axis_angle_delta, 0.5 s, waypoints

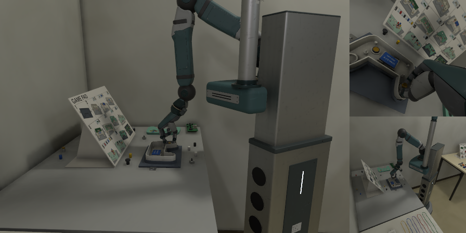R 295 274 817, -9 -16 -98, 63 76 -18, 6, tips 16 32 124, 16 60 126, 7 45 62. Base. Camera -649 697 1178, 88 -42 -23, -43 -90 -1

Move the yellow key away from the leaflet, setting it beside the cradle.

position: 0.0 0.0 0.0; gripper: 1.3; thumb: 0.0 -0.4 0.0; index: -0.1 0.6 0.0; middle: 0.0 -0.1 0.4
base: 0.0 0.0 0.0
